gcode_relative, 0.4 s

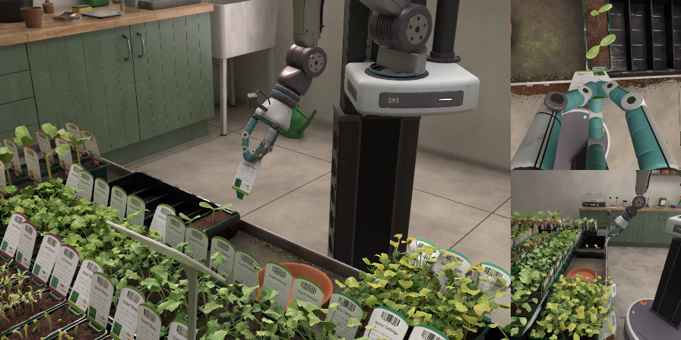R 254 -343 172, 30 -52 -80, -94 -30 -15, 0, tips 0 -4 122, 3 2 123, -6 3 119. Camera 1383 -374 635, -92 3 -40, 4 100 -1

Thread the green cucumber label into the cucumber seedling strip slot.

G91 G1 X-13.5 Y-7.9 Z-8.3 A0.3 B0.1 C-1.9 S42.8
